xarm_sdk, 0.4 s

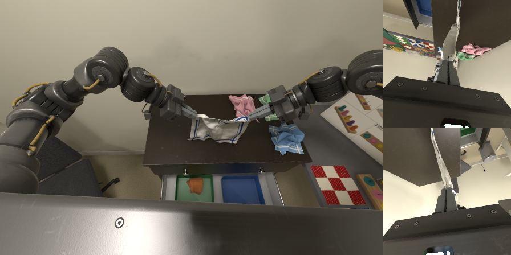R 448 -202 635, -2 72 -69, -100 -2 1, 2. L 447 10 635, 5 -75 -66, 100 7 0, 2. Base. Camera 120 2 1052, 54 2 -84, 4 -100 0
right.set_servo_cartesian([447.9, -202.0, 635.0, 179.5, 46.5, -89.4])
right.set_gripper_position(13)
left.set_servo_cartesian([447.3, 10.1, 634.5, -180.0, 48.5, 94.1])
left.set_gripper_position(19)
base.move(0.0, 0.0, 0.0)

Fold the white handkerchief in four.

right.set_servo_cartesian([457.8, -137.4, 667.4, 179.4, 53.5, -88.3])
right.set_gripper_position(0)
left.set_servo_cartesian([450.6, 84.5, 667.2, -179.7, 54.4, 94.2])
left.set_gripper_position(39)
base.move(0.2, 0.0, 0.0)
